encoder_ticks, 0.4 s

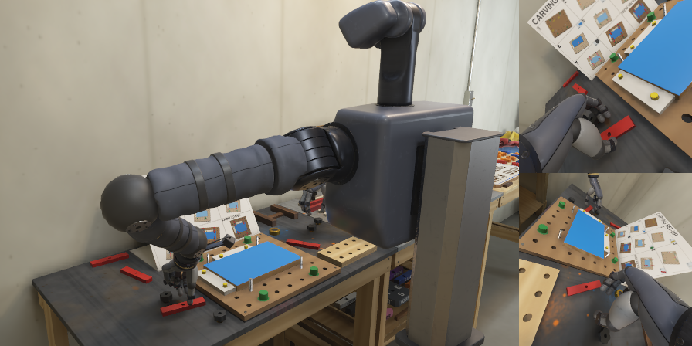R joints 63 56 -76 92 103 -55 -51, 522 -219 97, 0 0 -100, 24 97 0, 38, tips 15 20 124, 24 73 125, 6 73 125, -10 40 66, -21 39 59. L joints 54 82 -100 122 14 -37 75, 396 336 16, 0 0 -100, -99 13 0, 38, tips 15 -20 124, 24 -73 125, 6 -73 126, -10 -40 66, -21 -39 60. Torso joints 790. Base. Camera -557 763 628, 79 -55 -26, -57 -82 0
2762,2681,1181,3095,3217,1419,1466,38,15,20,124,24,73,125,6,73,125,-10,40,66,-21,39,59,2667,2981,916,3441,2202,1632,2904,38,15,-20,124,24,-73,125,6,-73,126,-10,-40,66,-21,-39,60,790,0,0,2048

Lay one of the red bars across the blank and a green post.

2762,2681,1181,3096,3217,1419,1466,37,15,20,124,24,73,125,6,73,125,-10,40,66,-21,39,59,2634,2959,914,3416,2146,1640,2950,19,15,-32,124,24,-61,125,6,-60,125,-10,-40,66,-21,-39,59,790,0,0,2048
